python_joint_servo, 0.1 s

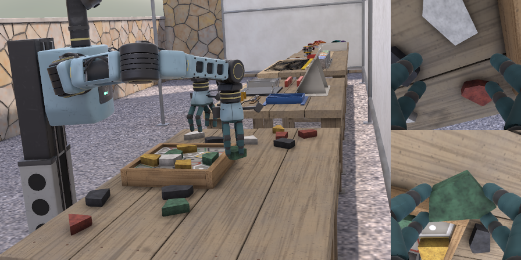R joints 101 41 -107 92 -83 80 -42, 512 -187 113, 0 -1 -100, 3 -100 1, 53, tips 19 -33 131, 19 36 131, -19 37 131, -19 -39 131. L joints 71 61 -74 118 81 -93 110, 417 226 98, 0 0 -100, -59 -81 0, 72, tips 19 45 131, 19 -44 131, -19 -44 131, -19 44 131. Torso joints 684. Base. Camera 476 -1552 464, -5 98 -21, 100 4 -7
right.servo_j([1.760, 0.713, -1.875, 1.613, -1.446, 1.391, -0.734])
right.gripper.move(0.053)
right.move_thumb(0.019, -0.033, 0.131)
right.move_index(0.019, 0.036, 0.131)
right.move_middle(-0.019, 0.037, 0.131)
right.move_ring(-0.019, -0.039, 0.131)
left.servo_j([1.234, 1.061, -1.298, 2.065, 1.419, -1.626, 1.916])
left.gripper.move(0.072)
left.move_thumb(0.019, 0.045, 0.131)
left.move_index(0.019, -0.044, 0.131)
left.move_middle(-0.019, -0.044, 0.131)
left.move_ring(-0.019, 0.044, 0.131)
torso.move(0.684)
base.move(0.000, 0.000, 0.000)

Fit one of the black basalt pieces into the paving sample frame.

right.servo_j([1.749, 0.610, -1.844, 1.689, -1.445, 1.385, -0.755])
right.gripper.move(0.039)
right.move_thumb(0.019, -0.028, 0.130)
right.move_index(0.019, 0.027, 0.130)
right.move_middle(-0.019, 0.027, 0.130)
right.move_ring(-0.019, -0.030, 0.130)
left.servo_j([1.205, 1.153, -1.275, 1.936, 1.416, -1.590, 1.979])
left.move_thumb(0.019, 0.044, 0.131)
left.move_ring(-0.019, 0.045, 0.131)
